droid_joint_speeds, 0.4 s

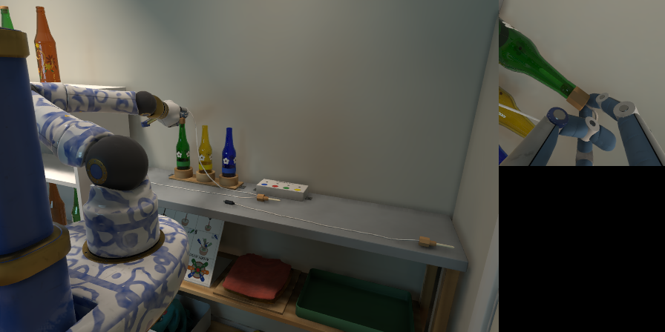R joints -90 73 -91 116 141 33 -75, 639 241 240, 95 11 -30, 30 5 95, 20, tips 0 28 102, 8 11 148, -7 10 148. Torso joints 462. Base. Camera -408 -462 424, 89 36 -28, 38 -92 2

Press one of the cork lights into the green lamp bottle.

[0.00, -0.02, -0.01, 0.00, -0.03, -0.01, 0.01, 0.91, 0.000, 0.000, 0.000, 0.013, 0.019, 0.003, -0.011, 0.021, 0.005, 0.001, 0.000, 0.000, 0.000]
